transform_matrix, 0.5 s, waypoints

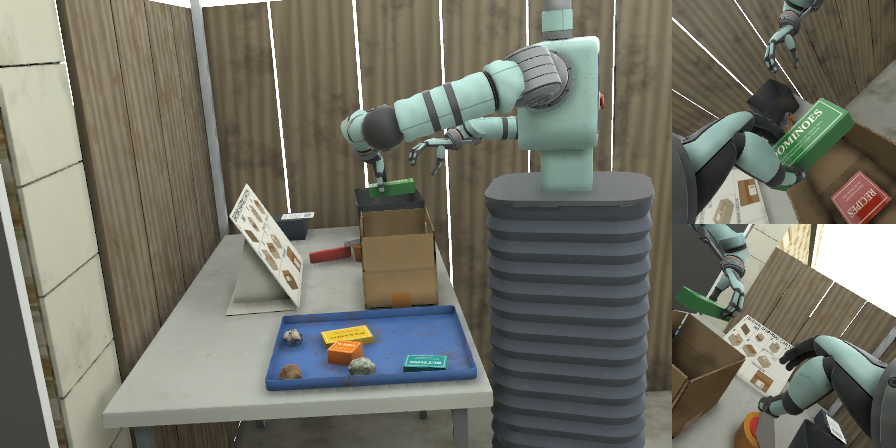R 389 -289 287, 34 47 -82, 77 36 53, 52, tips 13 7 104, 18 71 105, 3 72 105. L 436 -30 284, -14 -6 -99, -23 97 -2, 40, tips 13 -15 105, 18 -68 106, 3 -67 105. Base. Camera -115 1678 660, 36 -90 -25, -93 -35 -8
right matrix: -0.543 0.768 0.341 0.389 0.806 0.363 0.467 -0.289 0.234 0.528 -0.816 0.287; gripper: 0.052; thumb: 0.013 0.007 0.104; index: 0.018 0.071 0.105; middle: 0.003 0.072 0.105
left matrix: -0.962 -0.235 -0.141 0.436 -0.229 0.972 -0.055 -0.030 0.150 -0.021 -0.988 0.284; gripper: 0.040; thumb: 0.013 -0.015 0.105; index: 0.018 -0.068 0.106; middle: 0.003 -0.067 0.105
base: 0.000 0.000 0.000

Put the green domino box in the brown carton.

right matrix: -0.543 0.767 0.342 0.389 0.806 0.363 0.467 -0.289 0.234 0.529 -0.815 0.287; gripper: 0.051; middle: 0.003 0.071 0.105
left matrix: -0.947 -0.320 -0.003 0.435 -0.320 0.947 0.002 -0.095 0.002 0.003 -1.000 0.198; gripper: 0.025; thumb: 0.014 -0.034 0.101; index: 0.018 -0.058 0.105; middle: 0.003 -0.057 0.103
